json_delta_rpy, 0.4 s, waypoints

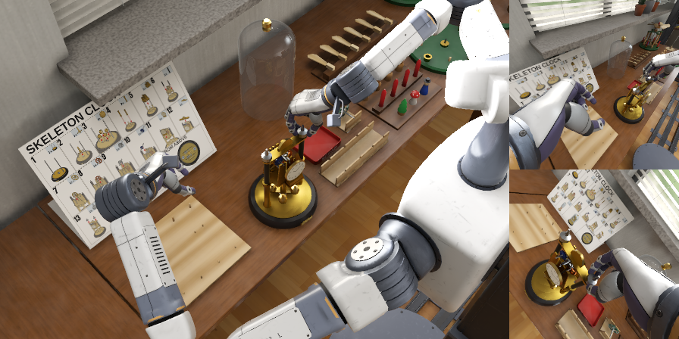R 480 -46 256, 2 0 -100, 91 41 2, 17, tips 14 32 124, 23 64 125, 5 63 125, -10 40 62, -21 40 56. L 505 295 364, -25 -52 -82, -91 42 0, 21, tips 16 -22 124, 15 -72 126, 6 -43 74, -10 -40 66, -22 -39 59. Base. Camera -87 645 1322, 43 -40 -81, -70 -71 -2

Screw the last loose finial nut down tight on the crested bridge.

{"right": {"position": {"x": -0.2, "y": 0.6, "z": 0.3}, "rotation": {"roll": 0.1, "pitch": 0.1, "yaw": -18.4}, "grip": 0.01, "thumb": {"thumb_x": 4.6, "thumb_y": 31.1, "thumb_z": -14.6}, "index": {"index_x": -2.7, "index_y": -18.9, "index_z": -7.0}, "middle": {"middle_x": -0.1, "middle_y": -18.0, "middle_z": -7.9}, "ring": {"ring_x": 0.0, "ring_y": 0.0, "ring_z": -3.9}, "little": {"little_x": 0.1, "little_y": 0.3, "little_z": -2.7}}, "left": {"position": {"x": -0.3, "y": 0.3, "z": 0.1}, "thumb": {"thumb_x": 0.3, "thumb_y": 0.1, "thumb_z": 0.0}, "index": {"index_x": -0.1, "index_y": 0.2, "index_z": 0.0}, "middle": {"middle_x": -0.1, "middle_y": -0.2, "middle_z": -0.4}, "ring": {"ring_x": 0.0, "ring_y": 0.0, "ring_z": 0.1}, "little": {"little_x": 0.2, "little_y": 0.0, "little_z": -0.3}}}
